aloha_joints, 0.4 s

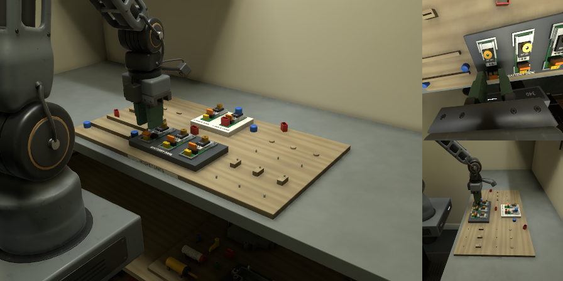R joints -12 7 130 0 42 15, 385 67 75, 2 1 -100, -6 -100 -1, 25. Torso joints 462. Base. Camera -215 -549 426, 72 54 -43, 59 -81 -2
[-0.201, 0.114, 2.272, 0.003, 0.739, 0.262, 0.26, 0.462, 0.000, 0.000, 0.000]

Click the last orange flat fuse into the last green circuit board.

[-0.201, 0.141, 2.239, -0.005, 0.752, 0.259, 0.26, 0.462, 0.000, 0.000, 0.000]
